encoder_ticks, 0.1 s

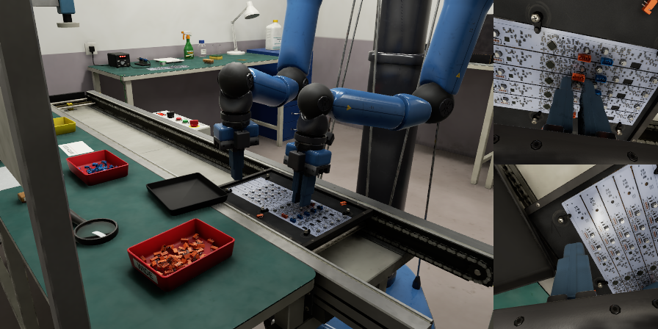R joints -11 10 97 0 -108 -52, 486 -139 842, 0 0 -100, -89 46 0, 0. L joints -30 5 97 -2 -96 20, 441 17 807, 12 -2 -99, 17 98 0, 13. Torso joints 692. Base. Camera 1154 443 1215, -72 -59 -37, -64 77 0
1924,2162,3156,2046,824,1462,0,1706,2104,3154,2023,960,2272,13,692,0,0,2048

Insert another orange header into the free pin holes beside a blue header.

1925,2161,3157,2046,825,1463,0,1710,2103,3149,2024,966,2269,0,692,0,0,2048
